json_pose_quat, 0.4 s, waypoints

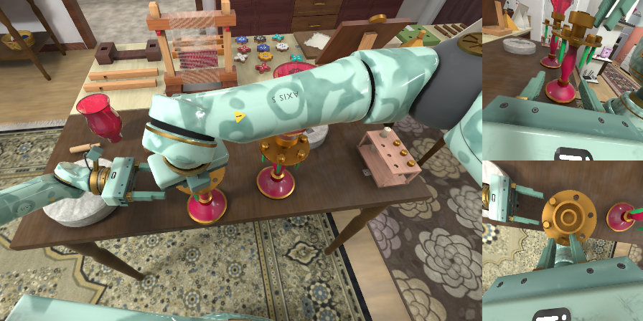R 366 131 217, 27 18 -94, 56 -83 1, 27. L 410 235 110, 16 -98 -11, -99 -17 0, 66. Base. Camera 136 10 599, 59 7 -80, 12 -99 0
{"right": {"position": [0.366, 0.131, 0.217], "rotation": [0.046, -0.942, -0.290, -0.160], "gripper": 0.027}, "left": {"position": [0.410, 0.235, 0.110], "rotation": [0.431, 0.568, -0.481, 0.510], "gripper": 0.066}, "base": [0.000, 0.000, 0.000]}

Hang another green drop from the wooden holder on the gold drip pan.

{"right": {"position": [0.349, 0.058, 0.233], "rotation": [0.046, -0.960, -0.228, -0.158]}}
